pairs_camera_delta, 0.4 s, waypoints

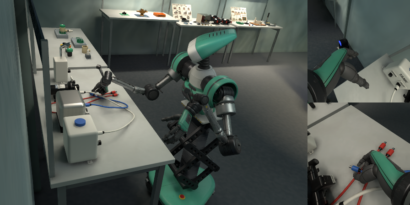R -414 -74 1880, -78 54 33, 35 -6 93, 14, tips 15 26 124, 15 68 125, 7 43 74, -10 40 66, -21 38 60. L 50 123 1251, -86 39 33, -4 -69 72, 96, tips 15 12 123, 21 -106 124, 4 -106 125, -13 -107 122, -28 -104 102. Base. Camera 918, 13 -87 -47

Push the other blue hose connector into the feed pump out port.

R: position x=-11 y=+16 z=+15 rotation rx=+0.0 ry=-0.1 rz=+0.0 grip=+1 thumb thumb_x=+0 thumb_y=-1 thumb_z=+0 index index_x=+0 index_y=+0 index_z=+0 middle middle_x=+0 middle_y=+0 middle_z=+0 ring ring_x=+0 ring_y=+0 ring_z=-1 little little_x=+0 little_y=+1 little_z=+0 | L: position x=+0 y=+0 z=+0 | base forward=+0 left=+0 turn_left=+0.0
